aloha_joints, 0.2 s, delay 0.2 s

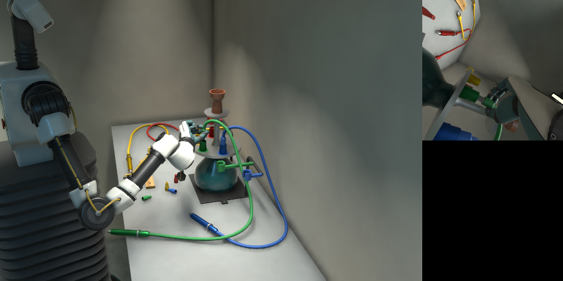R joints 8 34 120 96 -40 -129, 540 -172 269, 97 25 -2, -25 96 14, 12, tips 15 32 125, 24 60 126, 6 58 125, -10 43 56, -22 42 50. Torso joints 330. Base. Camera -134 -1400 922, 45 78 -44, 87 -50 1
[0.137, 0.599, 2.102, 1.678, -0.699, -2.256, 0.13, 0.015, 0.032, 0.125, 0.024, 0.060, 0.126, 0.006, 0.058, 0.125, -0.010, 0.043, 0.056, -0.022, 0.042, 0.050, 0.330, 0.000, 0.000, 0.000]

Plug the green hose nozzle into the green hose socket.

[0.132, 0.592, 2.090, 1.684, -0.704, -2.279, 0.00, 0.018, 0.059, 0.114, 0.021, 0.045, 0.120, 0.005, 0.047, 0.119, -0.010, 0.043, 0.056, -0.022, 0.042, 0.051, 0.330, 0.000, 0.000, 0.000]
